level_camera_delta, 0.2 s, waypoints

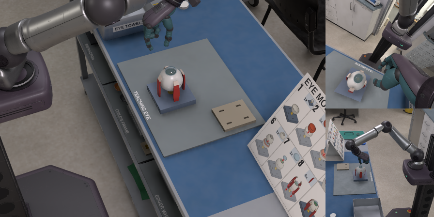R -20 1094 1239, 4 99 -16, -93 -2 -36, 21, tips 15 22 124, 15 72 126, 6 43 74, -10 41 66, -21 39 59. Base. Camera 1295, 0 75 67, 100 1 0

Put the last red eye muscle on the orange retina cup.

R475470489500500500501t500500500i500500500m500500500r500500499l500500500
